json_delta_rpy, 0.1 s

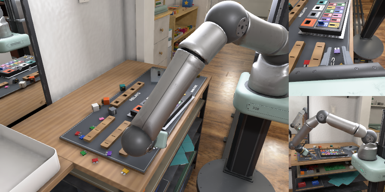R 407 -313 34, -82 -14 -56, -17 99 0, 26. Base. Camera 948 -71 521, -77 -41 -49, -47 88 0

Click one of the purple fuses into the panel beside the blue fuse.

{"arm": {"position": {"x": -0.4, "y": -0.1, "z": -1.5}, "rotation": {"roll": 0.0, "pitch": 0.0, "yaw": -0.3}}}
